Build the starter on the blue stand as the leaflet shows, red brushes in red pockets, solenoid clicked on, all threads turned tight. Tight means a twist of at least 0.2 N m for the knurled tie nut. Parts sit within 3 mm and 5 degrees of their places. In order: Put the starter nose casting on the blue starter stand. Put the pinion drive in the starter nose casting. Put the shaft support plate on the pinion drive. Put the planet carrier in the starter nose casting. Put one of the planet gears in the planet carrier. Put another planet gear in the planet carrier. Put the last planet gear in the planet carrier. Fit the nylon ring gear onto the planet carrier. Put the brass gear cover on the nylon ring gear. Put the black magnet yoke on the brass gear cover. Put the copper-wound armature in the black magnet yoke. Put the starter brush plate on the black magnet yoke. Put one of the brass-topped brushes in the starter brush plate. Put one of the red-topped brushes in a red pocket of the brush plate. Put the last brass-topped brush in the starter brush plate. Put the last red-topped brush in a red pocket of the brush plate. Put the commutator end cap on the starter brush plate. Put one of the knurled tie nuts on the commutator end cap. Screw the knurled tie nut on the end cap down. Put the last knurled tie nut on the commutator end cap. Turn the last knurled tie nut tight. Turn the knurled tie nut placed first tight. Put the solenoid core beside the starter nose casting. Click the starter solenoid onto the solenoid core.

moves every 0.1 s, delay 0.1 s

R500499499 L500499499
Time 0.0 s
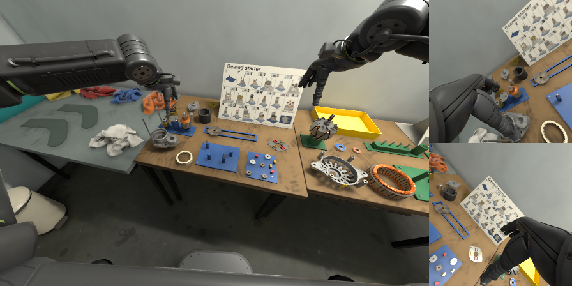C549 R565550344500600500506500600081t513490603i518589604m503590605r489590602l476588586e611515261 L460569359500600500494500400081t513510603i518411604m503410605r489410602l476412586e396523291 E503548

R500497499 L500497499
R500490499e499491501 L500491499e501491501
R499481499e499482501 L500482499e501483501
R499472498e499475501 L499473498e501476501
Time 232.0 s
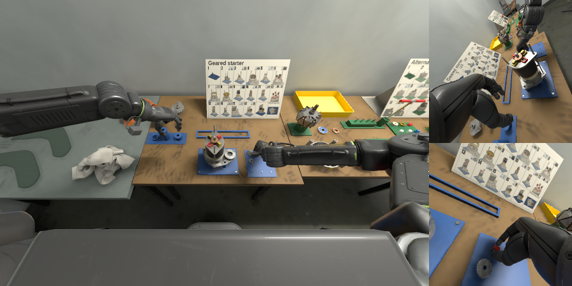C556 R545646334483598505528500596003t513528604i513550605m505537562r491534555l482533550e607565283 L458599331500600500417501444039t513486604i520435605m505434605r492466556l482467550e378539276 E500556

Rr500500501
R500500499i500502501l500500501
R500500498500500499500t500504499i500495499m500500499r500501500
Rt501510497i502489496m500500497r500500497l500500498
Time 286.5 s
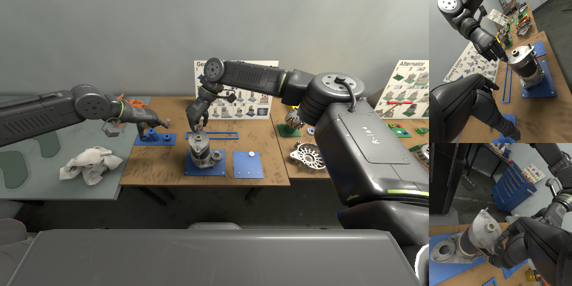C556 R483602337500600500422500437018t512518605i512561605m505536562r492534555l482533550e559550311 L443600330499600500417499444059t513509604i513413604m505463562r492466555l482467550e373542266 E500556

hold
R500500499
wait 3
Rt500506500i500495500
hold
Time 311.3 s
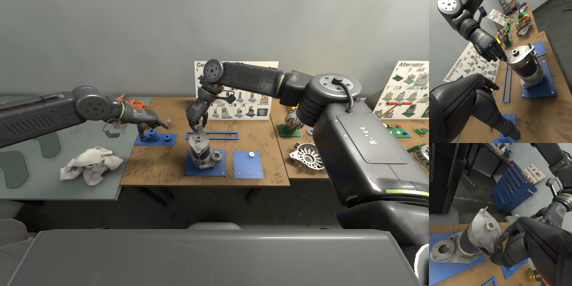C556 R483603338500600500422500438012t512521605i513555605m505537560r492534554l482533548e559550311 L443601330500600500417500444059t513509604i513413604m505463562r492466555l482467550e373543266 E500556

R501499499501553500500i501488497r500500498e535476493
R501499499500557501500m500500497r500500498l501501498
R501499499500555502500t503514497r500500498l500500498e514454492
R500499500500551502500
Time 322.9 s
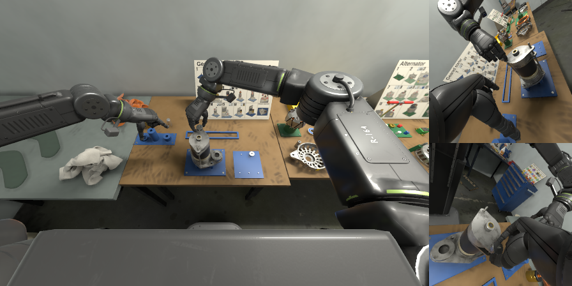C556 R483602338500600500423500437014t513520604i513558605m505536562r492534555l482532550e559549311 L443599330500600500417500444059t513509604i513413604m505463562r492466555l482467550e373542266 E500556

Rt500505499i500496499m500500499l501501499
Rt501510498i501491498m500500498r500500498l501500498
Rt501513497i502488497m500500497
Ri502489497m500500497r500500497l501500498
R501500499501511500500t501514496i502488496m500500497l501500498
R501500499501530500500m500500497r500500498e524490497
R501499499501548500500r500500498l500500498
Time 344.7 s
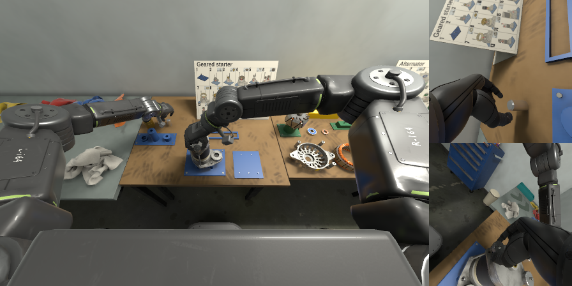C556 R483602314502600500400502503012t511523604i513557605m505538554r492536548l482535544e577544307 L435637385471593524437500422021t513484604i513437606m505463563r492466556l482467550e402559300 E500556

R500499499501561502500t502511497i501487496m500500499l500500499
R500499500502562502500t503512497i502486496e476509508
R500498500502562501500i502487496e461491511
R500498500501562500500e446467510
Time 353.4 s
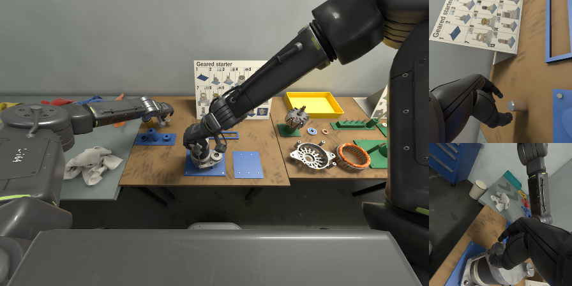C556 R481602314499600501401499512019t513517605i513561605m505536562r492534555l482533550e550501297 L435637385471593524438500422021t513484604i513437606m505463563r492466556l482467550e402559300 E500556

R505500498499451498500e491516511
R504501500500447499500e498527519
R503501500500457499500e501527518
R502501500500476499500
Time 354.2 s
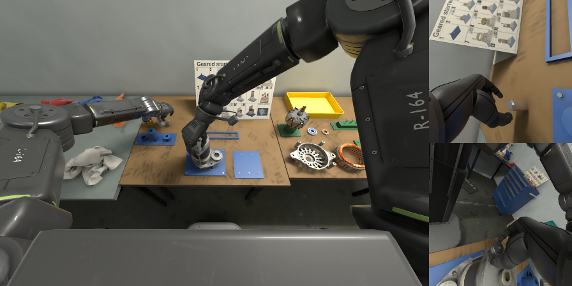C556 R483601314500600500422500437019t513517605i513561605m505536562r492534555l482533550e545508301 L435637385471593524438500422021t513484604i513437606m505463563r492466556l482467550e402559299 E500556

R500500499501503500500t500505500i500495500e506504503
R500500499501520500500e517500501
R500499498500540500500t500505500i500495500
R501499498500554501500t500503499i500498499
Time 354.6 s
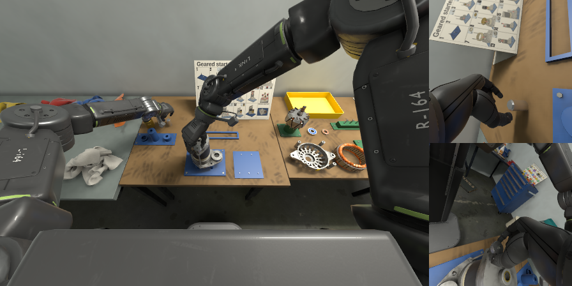C557 R482602314500600500418501443015t513520605i513558606m505536562r492534555l482533550e547508301 L435637385471593524437500422021t513484604i513437606m505463563r492466556l482467550e402559299 E500556

R501498498500559501500t501507498i501494498m500501499r500500499l500500499
R501499499500560500500t502512497i501490497m501500497r500500497l500500498
R501499499500560500500t503514496i502489497
R501499500501560500500t503514496m500500497l501500498e494495496
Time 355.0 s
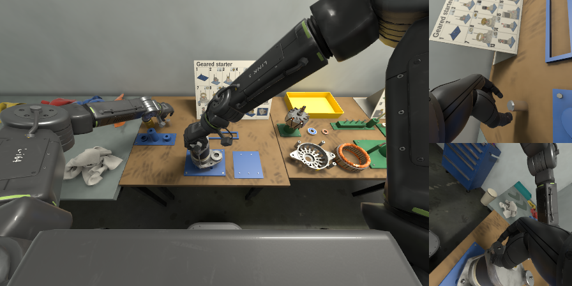C556 R482602314500600500400500507013t511521604i513555605m505537561r492534554l482533549e551502298 L435637385471593524437500422021t513484604i513437606m505463563r492466556l482467550e402559299 E500556

R501499499501561500500i501490497m500500497r500500498l501500498e500509507
R501499499500561500500t504515497r500500498e503527518
R502499499500560499500m500500497r500500498l500500498e503543526
R503499499500560499500r500500498l500500498e489541523
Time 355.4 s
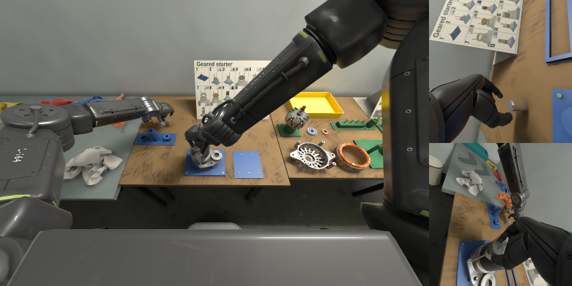C556 R482602315499600500431499573012t510520604i513554604m505536557r492534552l483533547e551504299 L435637385471593524438500422021t513484604i513437606m505463563r492466556l482467550e402559300 E500556

R503499498500560499500e471527513
R502499498500560499500m500500498r500500498l500500498e463522508
R501499498500557499500e458510500
R501499498500540499500
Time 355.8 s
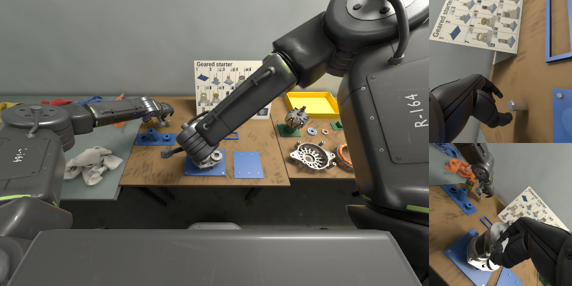C556 R483602314500600500498500600012t512521605i513555605m505536555r492534550l483533545e545515305 L435637385471593524438500422021t513484604i513437606m505463563r492466556l482467550e402559299 E500556

Rm500501499r499501499l500501499
R501499498501507500500
Rt501513497
hold
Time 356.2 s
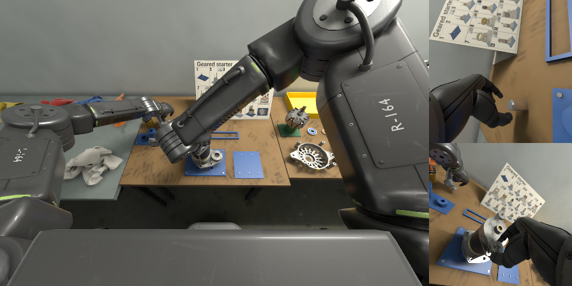C556 R483602314500600500532500595012t512522604i513555605m505537553r492534548l482534543e537517305 L435637385471593524438500422021t513484604i513437606m505463563r492466556l482467550e403559300 E500556

Ri502488497r500501499l500501500
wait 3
R502499498
hold
hold
Rt500509497i501490497r500501500
Rt500503499i500497499r500501500
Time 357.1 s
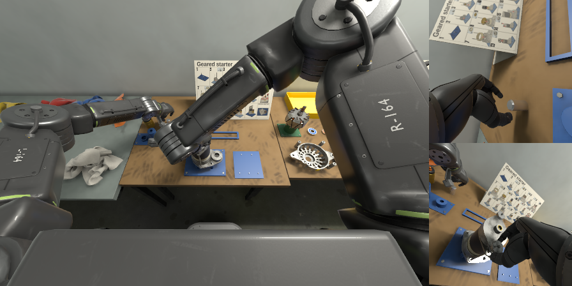C556 R483602314500600500533500594012t512522604i513556605m505537553r492536547l482535543e537516304 L435637385471593524438500422021t513484604i513437606m505463563r492466556l482467550e403559299 E500556

Rt500499500i500501500r500499500
Rt500499500i500501500r500499500
Rt500498500i500502500
Rt500498500i500502500
Rt500497500i500503500
Rt500497500
Ri500501500m500499504r500500502l500499503
Rm500499506r500499505
R501499499500496500500m500499506r500499504l500498505
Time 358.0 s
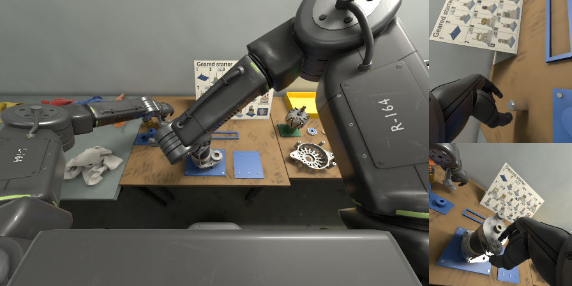C556 R483602314500600500533500594019t512518604i513561605m505537554r492535548l482535544e537516305 L435637385471593524438500422021t513484604i513437606m505463563r492466556l482467550e402559300 E500556

R501499499500479500500m500500505
R500499499500460500500m500500504r500500502l501499503e525487498
R501499499500446500500t501500500e539493500
R501499498500441500500r500500502e559515508
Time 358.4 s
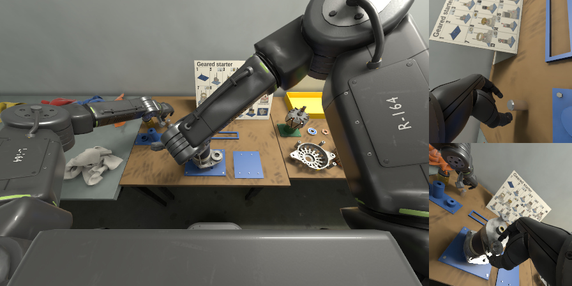C556 R483602314500600500512500599019t512517604i513561605m505536561r492534552l482533548e541515305 L435637385471593524437500422021t513484604i513437606m505463563r492466556l482467550e403559300 E500556

R501499498500440500500r500500502l500500501e568530510
R502500499500440501500
R502500499500440501500
R501500498500441501500r500500501
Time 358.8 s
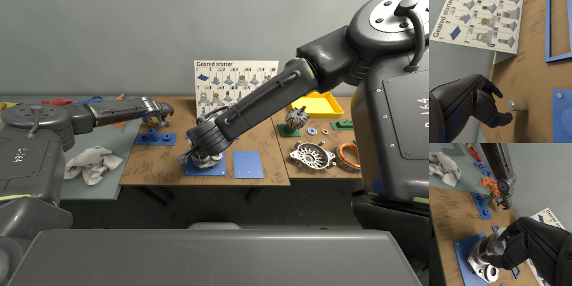C556 R482602314502600500443501582019t513517604i513561605m505536562r492534555l482533550e560520306 L435637385471593524437500422021t513484604i513437606m505463563r492466556l482467550e402559300 E500556

R500498498500449501500e497466486
R499498498499458502500i500501500e464446479
R498498500500466502500e429433467
R499496503501468502500e431450470
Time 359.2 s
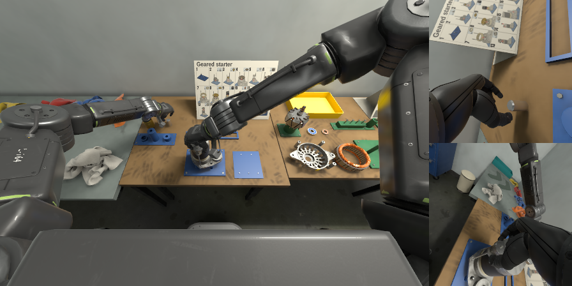C556 R482602313502600500405502531019t513517604i513561605m505536562r492534555l482533550e562511302 L435637385471593524438500422021t513484604i513437606m505463563r492466556l482467550e402559299 E500556

R501496502501465501500e454477484
R504499498500461499500e479500499
R505501498499456499500e491514510
R504501499499449499500t499502500e497525517
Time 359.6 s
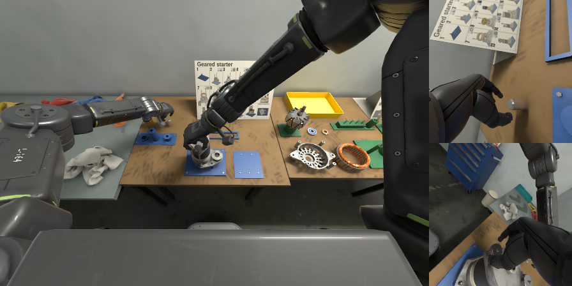C556 R482601314499600501401499488020t513516605i513562605m505536562r492534555l482533550e545499296 L435637385471593524438501422021t513484604i513437606m505463563r492466556l482467550e403559300 E500556

R503501499500454499500e501528519
R502500500500470499500t500501500
hold
hold
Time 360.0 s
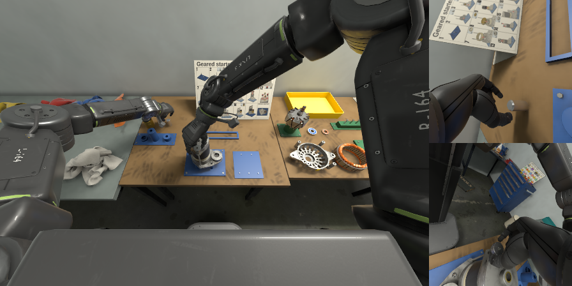C557 R483601313499600500421500439018t513518605i513562605m505536562r492534555l482533550e545507300 L435637385471593524438500422021t513484604i513437606m505463563r492466556l482467550e402559299 E500556

Rt500499500
hold
R501500499
hold
R501500499
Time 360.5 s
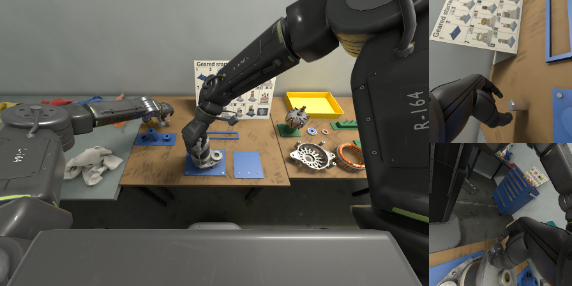C556 R483601314500600500423500437019t513517605i513562605m505536562r492534555l482533550e544507301 L435637385471593524438500422021t513484604i513437606m505463563r492466556l482467550e402559299 E500556

R500500499
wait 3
Rt500502500i500498500
Rt500505500i500495500e502503502
hold
Rt500505500i500495500
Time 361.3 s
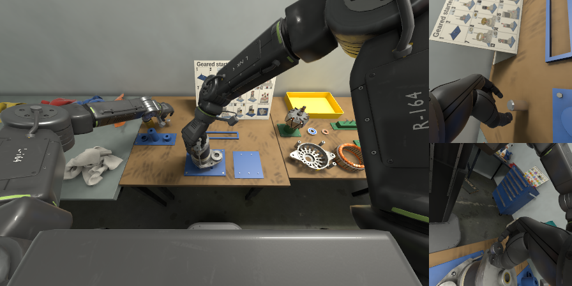C556 R482602314500600500422500437017t513519605i513560605m505536562r492534555l482533550e544508301 L435637385471593524438500422021t513484604i513437606m505463563r492466556l482467550e402559299 E500556

Rt500502500i500499500
R501500498t500506499i500495499m500500499r500500499l500500499
Rt501511497i501491497m500500497r500500497l501500498
Rt501514496i502489496
R501500499501502500500i502490497m500500497l501500498
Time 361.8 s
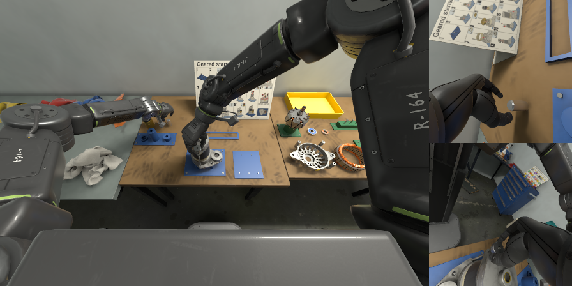C556 R482602314500600500422500437012t513521605i513555605m506536560r492534554l482533549e545508301 L435637385471593524437500422021t513484604i513437606m505463563r492466556l482467550e402559299 E500556

R500499499501518500500t501515496i501489497m500500497r500500498l501500498
R500499499500538500500i501489497r500500498
R500499499500553500500m500500497r500500498l500500498
R501499499500559500500
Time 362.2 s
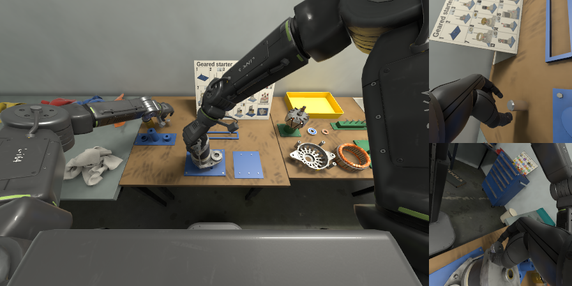C557 R482602314500600500408500461012t512521604i513554605m506536557r492534551l483533547e547506300 L435637385471593524437500422021t513484604i513437606m505463563r492466556l482467550e402559299 E500556

R501499500500560500500m500500497r500500498l500500498
R501499500500560500500
R500499500500560501500e508505503
R501499500501560500500t504515496m500501499r500501498l500501499e512522514
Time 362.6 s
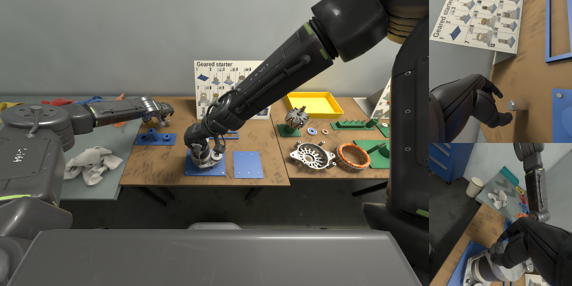C556 R482602314500600500405500532011t511521604i513554605m506536554r492533549l482533545e551501297 L435637385471593524437500422021t513484604i513437606m505463563r492466556l482467550e402559300 E500556

R502499500501560500500e513540523
R503500499500560499500e506552528
R503500499500560499500
R502499498500561499500e462516508
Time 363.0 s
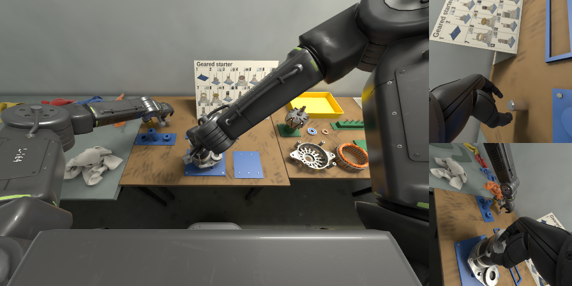C556 R482602314500600500452500587012t513522604i513555605m506537553r492534548l482534544e555512303 L435637385471593524438500422021t513484604i513437606m505463563r492466556l482467550e402559300 E500556

R501499498501561500500r499501499l500501499e451503500
R501499498501558500500e451499495
R502499498501541500500
hold
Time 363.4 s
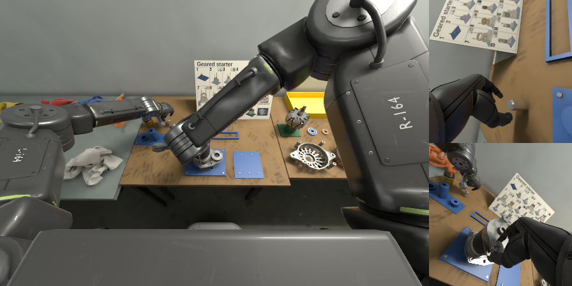C556 R483602314500600500522500598011t513522604i513556605m506537553r491535547l482535543e542516305 L435637385471593524438500422021t513484604i513437606m505463563r492466556l482467550e403559300 E500556

R501499499500507500500t501511497i501489497m500501499r500501500
Rt501509498i501491498
Rt501511497i501489497
hold
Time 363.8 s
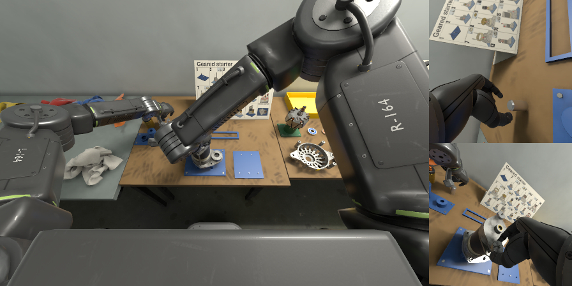C556 R483602314500600500533500595012t514522604i513556605m506538552r491536547l482535543e537517305 L435637385471593524437500422021t513484604i513437606m505463563r492466556l482467550e402559300 E500556

Rt500505499i500495499
Rt500499500i500501500
hold
Rt500498500i500502500
Rt500498500i500502500
Rt500497500i500502500
R501500499m500499502r500499501l500500501
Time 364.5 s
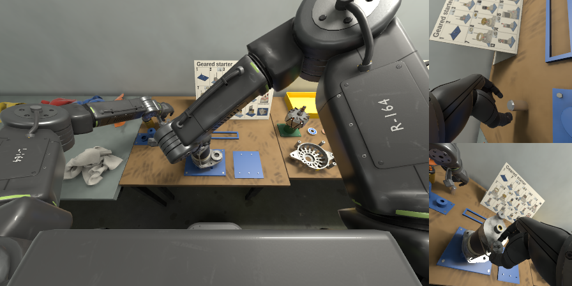C556 R483602314500600500533500595016t513520604i513558605m506538552r491536547l482535543e537517305 L435637385471593524438500422021t513484604i513437606m505463563r492466556l482467550e402559300 E500556

R501500499500499500500i500502500m500499505r500500503l501498502
R501500499500485500500r500500504l500499504
R501499499500466500500t499500500m500500505r500499503l500499503e521489498
R501499499500450500500m500500505r500498504
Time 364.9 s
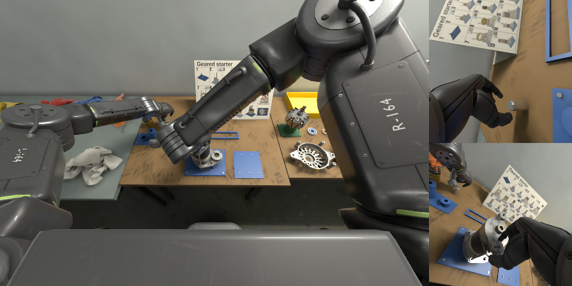C556 R483602314500600499523501597019t513518604i513561605m506537557r492536550l482533546e538517305 L435637385471593524437500422021t513484604i513437606m505463563r492466556l482467550e403559300 E500556

R501499498500442500500l500500501e551504505
R501499498500440500500m500500503r500499504l500500501
R502499498500440501500r500500502l500500501
R502499499500440501500l500500501e541496494
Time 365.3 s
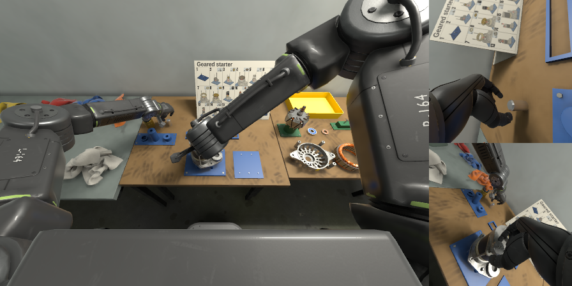C556 R482602314502600499456501590019t512518604i513561605m506537561r492533554l482533547e552516305 L435637385471593524437500422021t513484604i513437606m505463563r492466556l482467550e402559300 E500556

R501499498500439501500r500500501l501500501
R500500497500439501500l501500501e489462481
R499499498500440502500l500500501
R499497501500442502500l500500501e436455473
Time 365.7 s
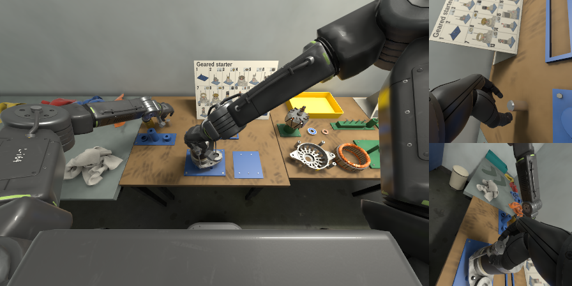C556 R482603313502600500407502536019t512518604i513561605m506537562r492533556l482533548e560511302 L435637385471593524438500422021t513484604i513437606m505463563r492466556l482467550e402559300 E500556

R500495502500445502500l500500501e453480486
R503498499499445499500e477506504
R505500498499444498500e493523516
R505501500500451498500e500527518
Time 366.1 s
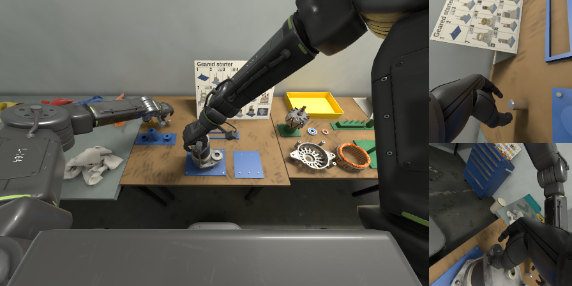C556 R482601314499600500405499468021t513516605i513561605m506537562r492533556l482533549e545501297 L435637385471593524438501422021t513484604i513437606m505463563r492466556l482467550e403559300 E500556

R504501501500469499500l500500501
hold
hold
hold
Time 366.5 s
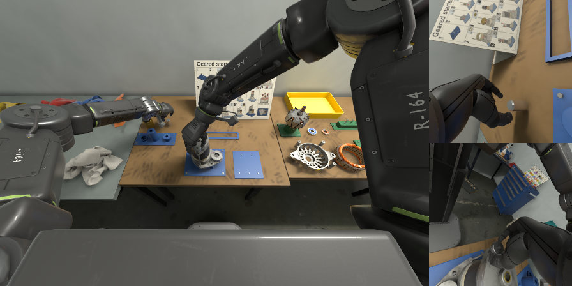C557 R482602314500600500423500437019t512518604i513561605m506537562r492533556l482533550e545508301 L435637385471593524438500422021t513484604i513437606m505463563r492466556l482467550e402559299 E500556

hold
Rt500505500i500496500
hold
Rt500505500i500496500e503503502
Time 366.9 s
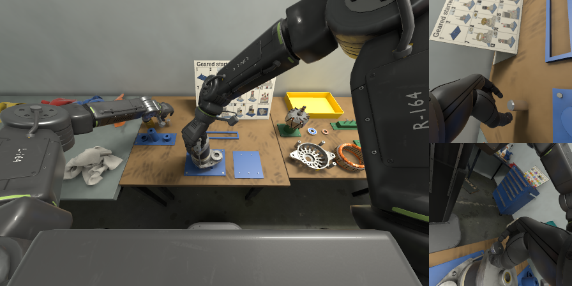C556 R482602314500600500423500437016t513519605i513559605m506537562r492533556l482533550e545508301 L435637385471593524438500422021t513484604i513437606m505463563r492466556l482467550e402559299 E500556

Rt500499500i500496500
Rt500505499i500497499r500500499l501500499
Rt501510498i501493498m500500498r500500498l501500498
Rt501515496i502489496m500500497r500500497
Rl500500498
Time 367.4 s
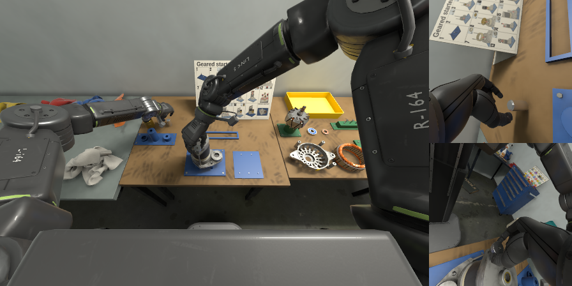C556 R482602314500600500422500437013t513521605i513555605m506537561r492533555l482533549e545508301 L435637385471593524438500422021t513484604i513437606m505463563r492466556l482467550e402559299 E500556

R501499498501509500500t501514496i501489497m500500497r500500497l500500498
R500499498501529500500
R500499499500547500500m500500497r500500498l501500498
R501499499500557500500r500500498
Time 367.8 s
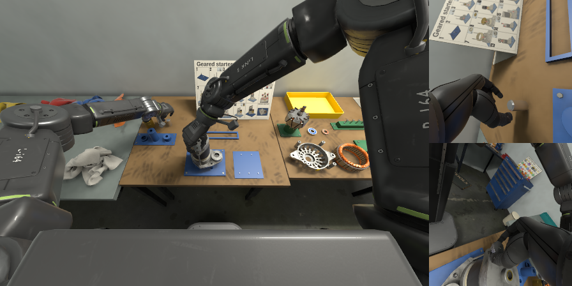C557 R482602313500600501411500454012t512521604i513554604m506537557r492533552l482533547e547507300 L435637385471593524437500422021t513484604i513437606m505463563r492466556l482467550e402559299 E500556

R501499499500559500500
R501499500500560500500t503515496m500500498r500500498l500500498
R500499500500560501500
R501499500501560501500e510512508
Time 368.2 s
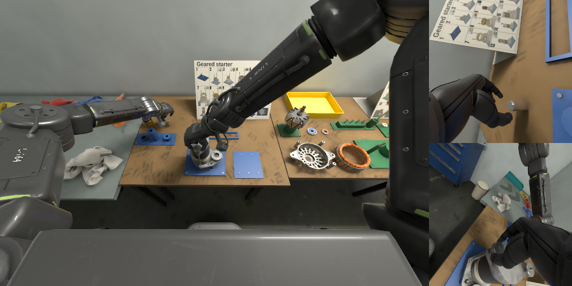C556 R482602314500600500403500524012t512521604i513554605m506537555r492533550l482533545e551501297 L435637385471593524437500422021t513484604i513437606m505463563r492466556l482467550e402559300 E500556

R501499500501560500500m500501498r500501499l500501499e514531519
R502499500500560499500e511547527
R503499499499560499500e496549525
R503499499500560499500e475532516
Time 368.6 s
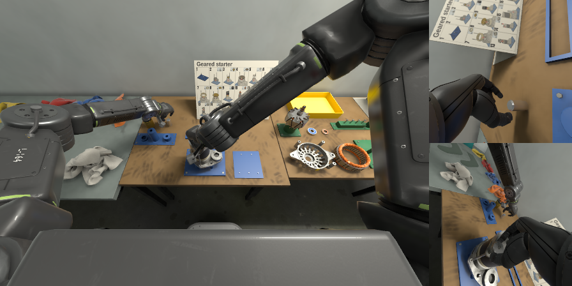C556 R482602314500600500444500583012t513522604i513555605m506538553r492534548l482534544e555510302 L435637385471593524438500422021t513484604i513437606m505463563r492466556l482467550e402559300 E500556

R502500499500560499500t501514497i502489497r500501499l500501499e455508503
R501499498501560499500
R501499498501550500500e456498494
R502499498501531500500
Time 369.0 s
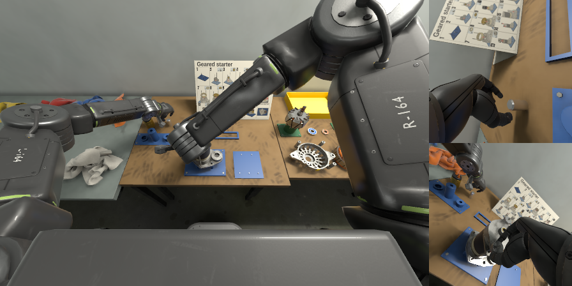C556 R483602314500600499515501599012t513522605i513555605m506538553r492535548l482535543e543516306 L435637385471593524438501422021t513484604i513437606m505463563r492466556l482467550e403559300 E500556

Rt500512496r499501499
hold
hold
hold
R501499499500500500500
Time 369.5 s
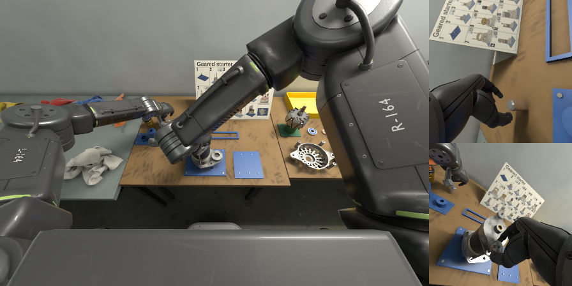C556 R483602314500600500533500594012t513522604i513556605m506538553r491536547l482535543e537516304 L435637385471593524438500422021t513484604i513437606m505463563r492466556l482467550e403559300 E500556

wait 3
Rt500508498i501492498
Rt500502500i500498500
R501499499500499500500t500499500i500501500
Rt500499500i500502500
Rt500498500i500502500
R501500499t500498500i500502500
